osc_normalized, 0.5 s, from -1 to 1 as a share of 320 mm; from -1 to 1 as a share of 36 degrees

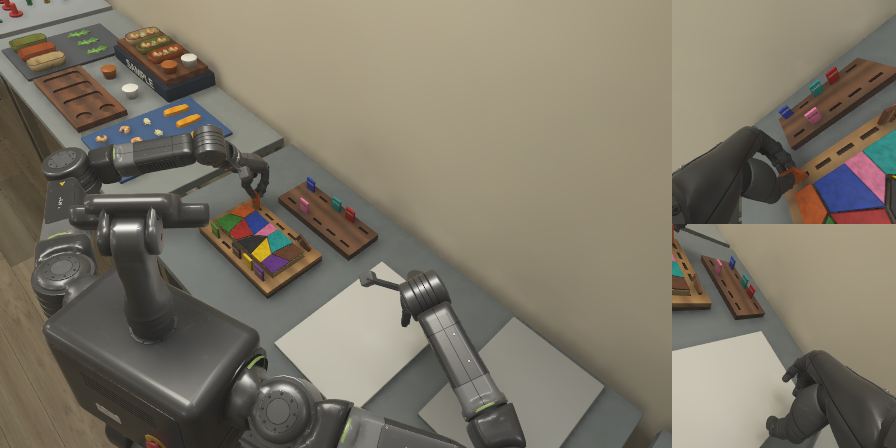R 392 -298 112, 0 1 -100, 98 18 0, 34, tips 15 13 124, 15 81 126, 6 43 74, -10 40 66, -22 39 60. L 544 190 85, 0 0 -100, -95 31 0, 2, tips 16 -37 124, 24 -54 126, 7 -55 125, -10 -43 56, -22 -42 51. Base. Camera -225 -393 986, 63 28 -73, 47 -88 6

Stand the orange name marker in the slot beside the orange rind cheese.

[0.000, 0.000, 0.000, 0.000, 0.000, 0.000, 0.29, 0.000, 0.000, 0.000, 0.000, 0.000, 0.000, 0.000, 0.000, 0.000, 0.000, 0.000, 0.000, 0.000, 0.000, 0.000, -0.003, 0.001, -0.008, 0.000, 0.000, 0.000, 1.00, 0.000, 0.000, 0.000, 0.000, 0.000, 0.000, 0.000, 0.000, 0.000, 0.000, 0.000, 0.000, 0.000, 0.000, 0.000, 0.000, 0.000, 0.000]
